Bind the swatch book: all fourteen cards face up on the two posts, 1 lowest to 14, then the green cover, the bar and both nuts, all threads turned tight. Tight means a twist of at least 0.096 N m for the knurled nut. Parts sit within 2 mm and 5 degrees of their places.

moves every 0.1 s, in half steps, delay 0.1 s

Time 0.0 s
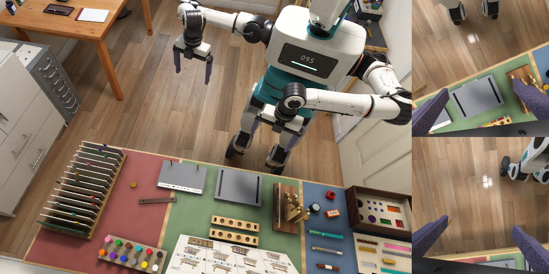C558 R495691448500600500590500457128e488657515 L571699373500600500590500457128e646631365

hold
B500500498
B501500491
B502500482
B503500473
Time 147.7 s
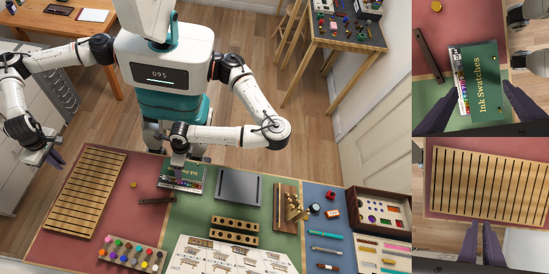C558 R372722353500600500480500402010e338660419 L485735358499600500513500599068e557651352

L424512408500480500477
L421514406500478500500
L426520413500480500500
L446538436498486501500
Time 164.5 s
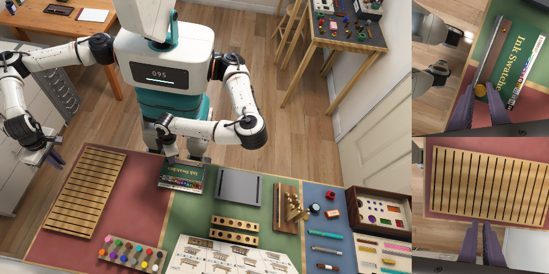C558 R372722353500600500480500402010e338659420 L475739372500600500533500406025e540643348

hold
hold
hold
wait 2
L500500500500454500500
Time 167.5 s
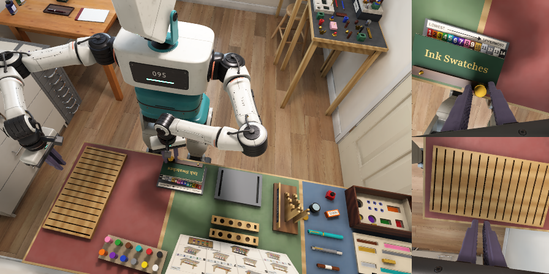C558 R372722353500600500480500402010e338659420 L475740372500600500407500464033e543654348

hold
hold
L500500500
hold
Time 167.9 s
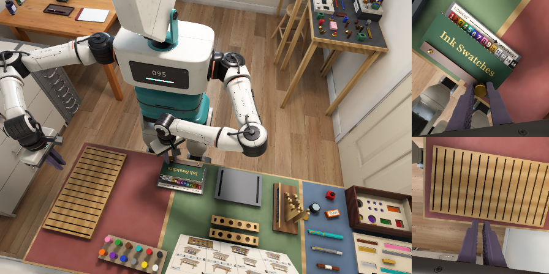C558 R372722353500600500480500402010e338658420 L475740372500600500420500440024e543654348

hold
hold
L500500500500546500500
L500500500500592500500
L500500500500608500500
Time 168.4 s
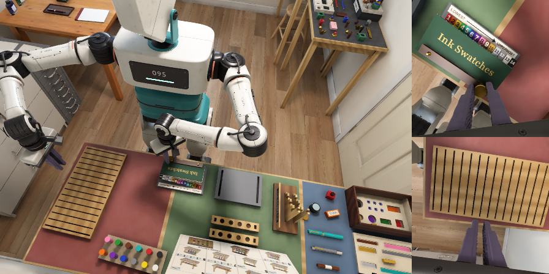C558 R372722353500600500480500402010e338658420 L475740372500600500412500452024e543654348

L500500500500610500500
L500500500500610500500e498486501
L500500500500610500500
L500500500500610500500
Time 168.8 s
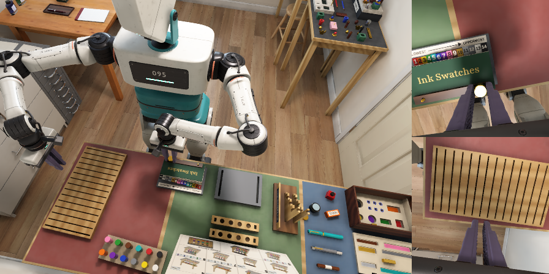C558 R372722353500600500480500402010e338660420 L475740372500600500409500542024e543651348

L502500499500610500500e498486501
L502500499500610500500
L502500499499610498500
L502500499499610498500
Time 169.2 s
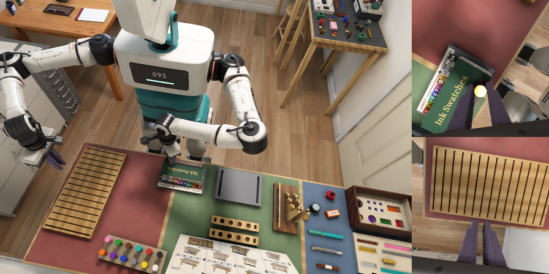C558 R372722353500600500480500402010e338659420 L475740372500600500470500596024e542649348

L502500499499610498500e496488499
L502500499499610498500
L501500497499610498500
L501500497500610500500e496490501
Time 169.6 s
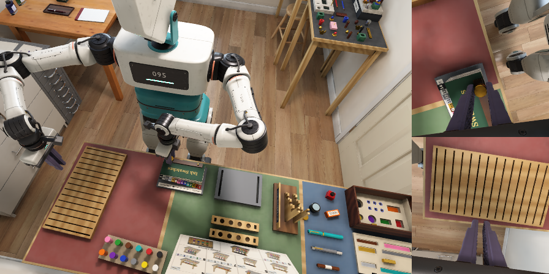C558 R372722353500600500480500402010e338659420 L475740372500600500551500586024e541648348

L501500497500610500500
L501500497499610498500
L501500497497610499500
L501500497498610501500
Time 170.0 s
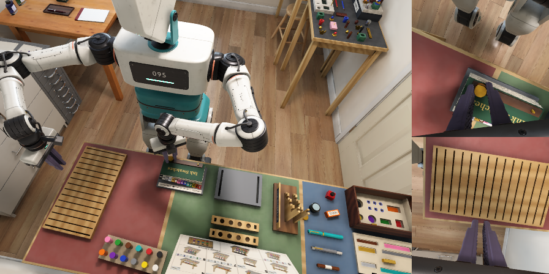C558 R372722353500600500480500402010e338659420 L475740372500600500598500519024e541646348

L501500497500608500500e492488503
L501500497499608498500
L499500498500610500500
L499500498500610500500
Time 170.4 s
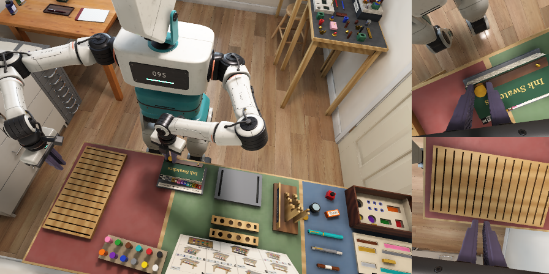C558 R372722353500600500480500402010e338659420 L475740372500600500580500440024e541644348

L499500498498602501510
L499500498498564501509
L499500498500522500500
hold
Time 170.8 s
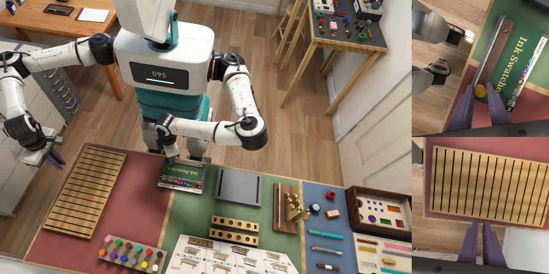C558 R372722353500600500480500402010e338659420 L475740372500600500533500406024e540644348

hold
hold
hold
hold
L500500500500454500500e496496501
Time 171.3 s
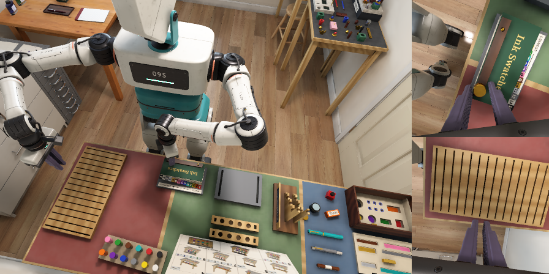C558 R372722353500600500480500402010e338659420 L475740372500600500533500406033e540644348

L500500500500408500500
L500500500500392500500
L500500500500390500500
L500500500500390500500
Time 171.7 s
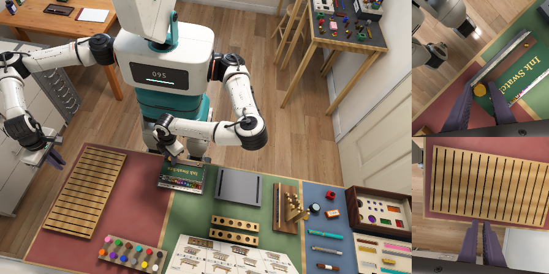C558 R372722353500600500480500402010e338659420 L475740372500600500584500445033e541645348

L500500500500390500500e502502499
L500500500500390500500
L500500500500390500500
L500500500500390500500
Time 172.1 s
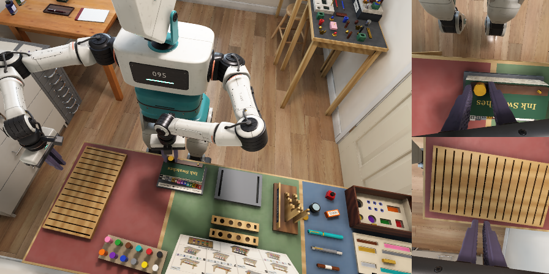C558 R372722353500600500480500402010e338659420 L475740372500600500597500526033e541646348

L500500500498390501500e502504499
L498500501498390501500
L498500501501390502500
L500500500501390502500e504506501
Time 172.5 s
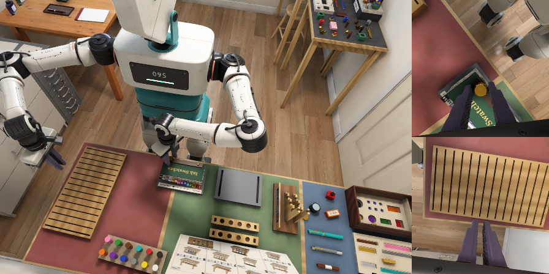C558 R372722353500600500480500402010e338659420 L475740372501600499555500584033e541647348

L503500501500390500500
L501500502500392500500
L500500500500390500500
L499500498500390500500e502506499
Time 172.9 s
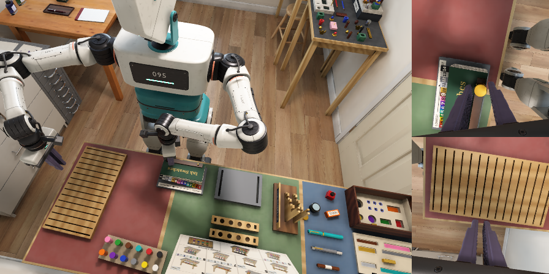C558 R372722353500600500480500402010e338659420 L475740372500600500465500594033e542650348

L500500500500390500500
L500502500500390500500
L500502500498390501500
L500500500498390501500e500506500
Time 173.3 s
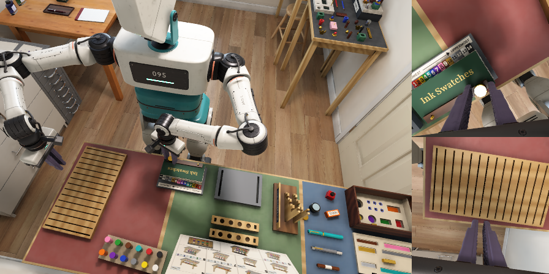C558 R372722353500600500480500402010e338659420 L475740372500600500407500536033e543653348

L500500500500390500500
L500500500500390500500
L500500500500398500467e500508500
L500500500500438500500
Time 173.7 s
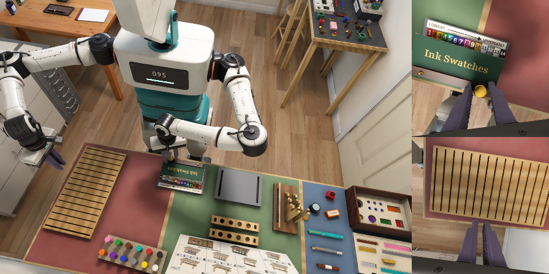C558 R372722353500600500480500402010e338658420 L475740372500600500411500455033e543654348

L500500500500478500500
hold
hold
hold
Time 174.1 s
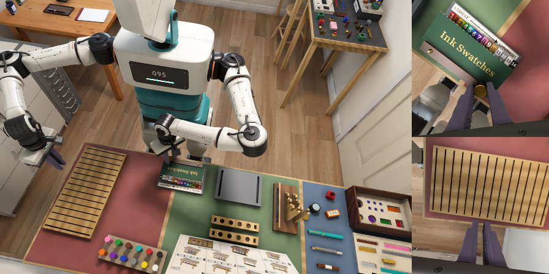C558 R372722353500600500480500402010e338658420 L475740372500600500420500439024e543654348

hold
hold
L500500500500548500500
L500500500500594500500
L500500500500608500500
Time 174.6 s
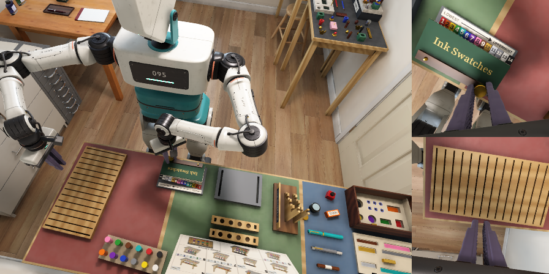C558 R372722353500600500480500402010e338658420 L475740372500600500404500471024e543654348

L500500500500608500500e498486501
Re500502500 L500500500500610500500
L500500500500610500500
L500500500500610500500
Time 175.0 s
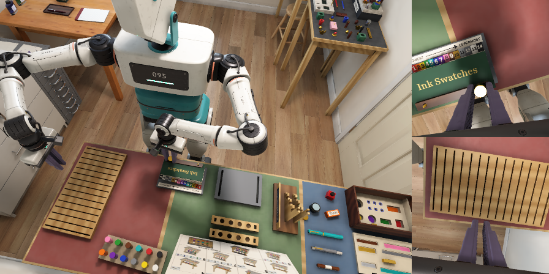C558 R372722353500600500480500402010e338658420 L475740372500600500414500551024e543651348

L502500499499610498500
L502500499499610498500
L502500499500610500500
L502500499500610500500e496486501
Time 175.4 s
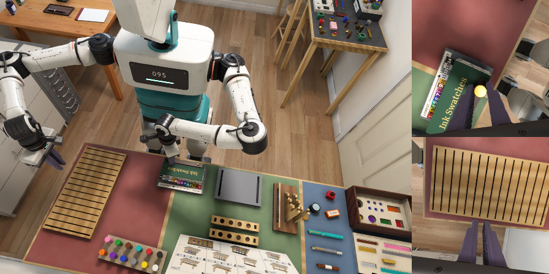C558 R372722353500600500480500402010e338659420 L475740372500600500480500598024e542650348

L502500499499610498500
L502500499499610498500
L501500497499610498500
L501500497500610500500
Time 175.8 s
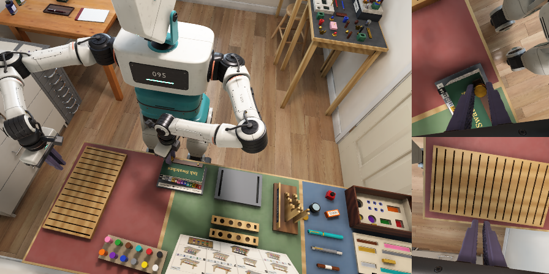C558 R372722353500600500480500402010e338659420 L475740372500600500560500580024e541648348

L501500497500610500500e496486501
L501500497497610499500
L501500497497610499500
L501500497500610500500
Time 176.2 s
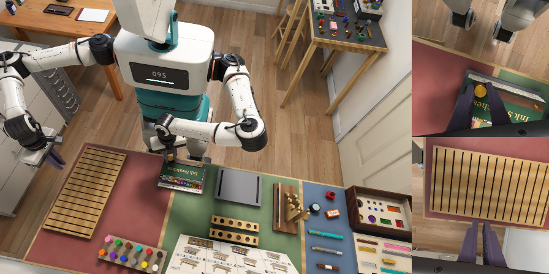C558 R372722353500600500480500402010e338659420 L475740372500600500598500520024e541646348

L501500497500610500500
L501500497498610501500e494488502
L499500498498610501500
L499500498499610498500
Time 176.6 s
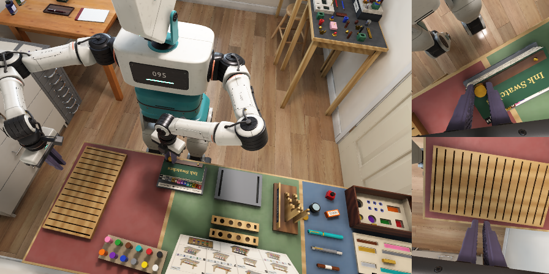C558 R372722353500600500480500402010e338659420 L475740372500600500573500432024e540644348

L499500498500602500510
L499500498498564501509
hold
hold
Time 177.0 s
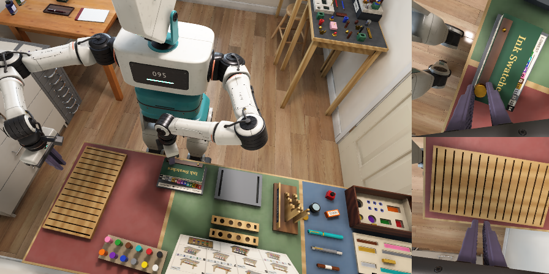C558 R372722353500600500480500402010e338659420 L475740372500600499532500405034e540644348

L500500500500500500500
hold
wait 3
L500500500500454500500
L500500500500406500500e502500499
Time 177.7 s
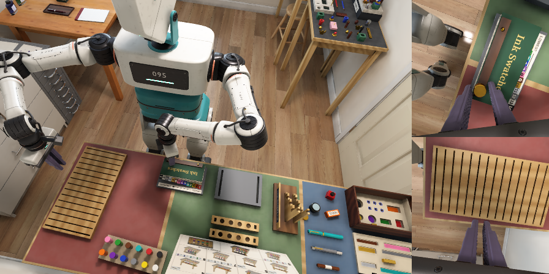C558 R372722353500600500480500402010e338659420 L475740372500600499545500411033e540644348

L500500500500390500500
L500500500500390500500
L500500500500390500500
L500500500501390502500e506504500
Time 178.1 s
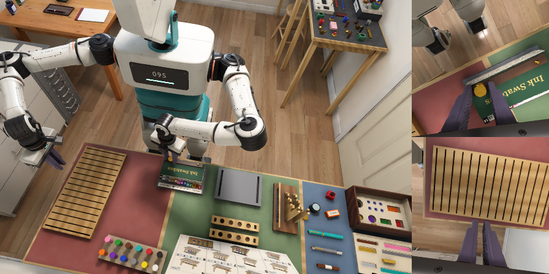C558 R372722353500600500480500402010e338659420 L475740372500600499593499464033e540645348

L500500500501390502500
L500500500500390500500
L500500500500390500500
L500500500500392500500e502504499
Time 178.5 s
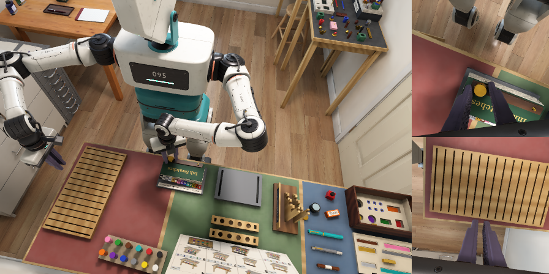C558 R372722353500600500480500402010e338659420 L475740372500600500584500554033e541647348

L500500500500392500500
L500500500500390500500
L500500500500390500500
L500500500500390500500e500504500
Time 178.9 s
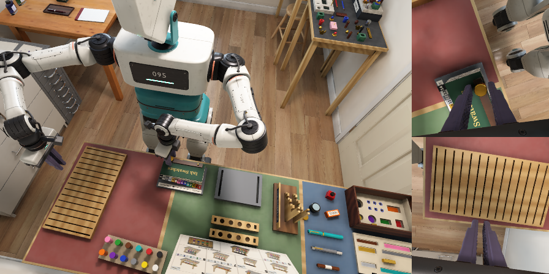C558 R372722353500600500480500402010e338659420 L475740372500600500516500599033e542649348

L500500500498390501500
L500500500498390501500
L500500500501390502500
L500500500501390502500e503508501
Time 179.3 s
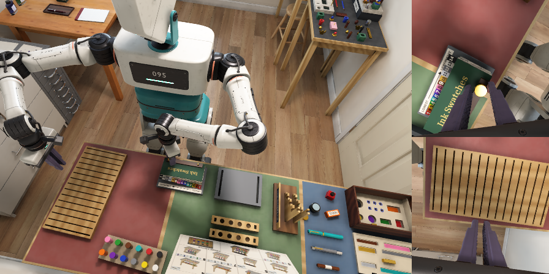C558 R372722353500600500480500402010e338659420 L475740372500600500437500578033e543651348

L500500500500390500500
L500500500500390500500
L500500500500390500500
L500500500500390500500e500508500
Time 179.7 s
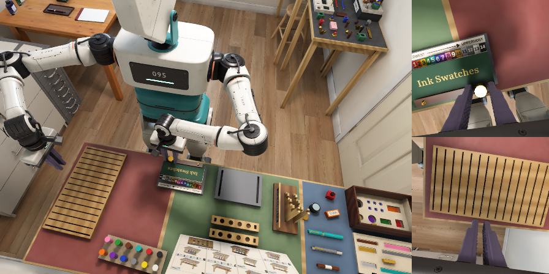C558 R372722353500600500480500402010e338659420 L475740372500600500401500516033e543652348

L500500500500390500500
L500500500500398500467
L500502500500438500500
L500500500500478500500
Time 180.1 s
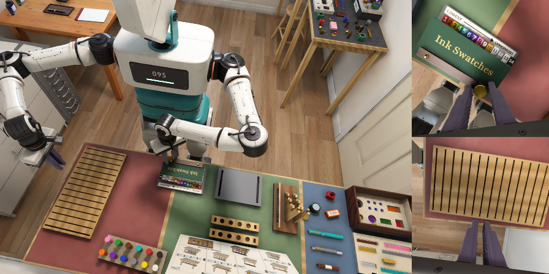C558 R372722353500600500480500402010e338659420 L475740372500600500419500441033e544655348

hold
hold
hold
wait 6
L498498501500546500500e494490500
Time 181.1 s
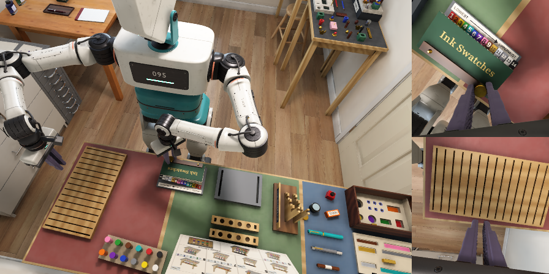C558 R372722353500600500480500402010e338659420 L475740372500600500420500440024e544655348

L498498501500594500500
L498498501500610500500
L500498500500610500500e492482501
L500498500500610500500
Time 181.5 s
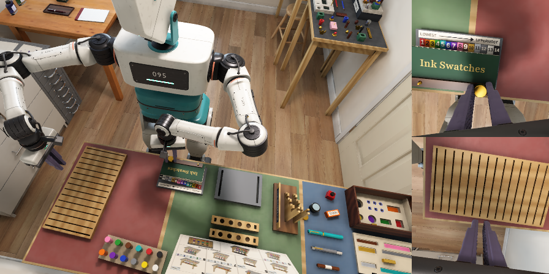C558 R372722353500600500480500402010e338659420 L475740372500600500401500512024e543652348

L500498500500610500500
L500498500500610500500
L500498500500610500500
L502498499500610500500
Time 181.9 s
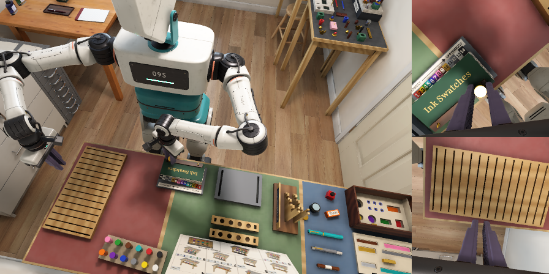C558 R372722353500600500480500402010e338659420 L475740372500600500443500582024e542651348

L502498499500610500500e498484501
L502498499497608499500
L502498499497608499500
L502498499500610500500
